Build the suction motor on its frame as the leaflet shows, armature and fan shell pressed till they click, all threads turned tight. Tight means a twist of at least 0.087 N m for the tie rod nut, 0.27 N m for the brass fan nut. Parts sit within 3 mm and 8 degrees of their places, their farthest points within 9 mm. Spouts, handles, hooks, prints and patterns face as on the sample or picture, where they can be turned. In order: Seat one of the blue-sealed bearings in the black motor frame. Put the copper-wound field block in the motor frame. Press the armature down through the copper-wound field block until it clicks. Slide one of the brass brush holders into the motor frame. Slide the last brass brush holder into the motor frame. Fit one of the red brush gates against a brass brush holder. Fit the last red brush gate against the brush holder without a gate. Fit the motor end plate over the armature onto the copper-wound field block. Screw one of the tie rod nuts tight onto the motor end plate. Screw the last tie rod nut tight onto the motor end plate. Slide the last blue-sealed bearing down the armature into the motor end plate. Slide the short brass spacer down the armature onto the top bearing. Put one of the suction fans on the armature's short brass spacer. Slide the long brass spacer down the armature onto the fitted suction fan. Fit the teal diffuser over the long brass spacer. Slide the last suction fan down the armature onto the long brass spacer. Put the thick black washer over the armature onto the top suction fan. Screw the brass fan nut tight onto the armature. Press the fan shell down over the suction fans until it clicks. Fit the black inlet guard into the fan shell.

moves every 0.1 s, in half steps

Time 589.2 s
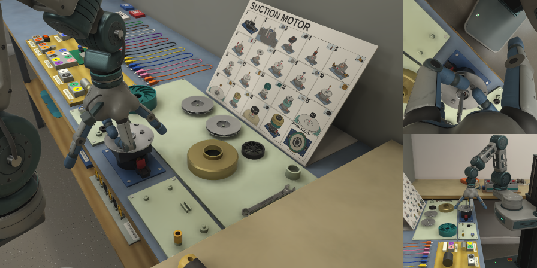C535 R456620407501600500446500584013t500486627i607500651m500518629r391500650e432509357

R479506533t500499500m500495498
R457500514i503500498m500497499r497500498
R462498486i509500494m500499500r492500495
R484502466t500504498r492500495
R523502468
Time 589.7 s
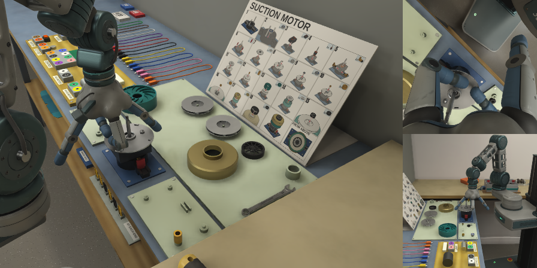C535 R451620407500600500446500584010t500485627i614500647m500514627r386500646e431508356

R543502486t500501500i505500496r495500496
R538500513i505500496r495500496
R517502536
R481506533i503500497m500495498
R457500514i502500498r499500499
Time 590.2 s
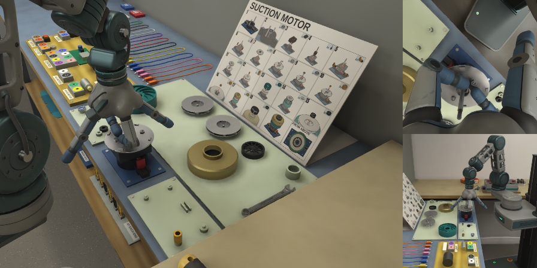C535 R456621410500600500446500584011t500486627i619500642m500515628r380500641e433509360

R462498486i503500497m500499499r498500498
R484502466m500501500
R521502467t500503499
R543500486
R539500512i501500499r499500499
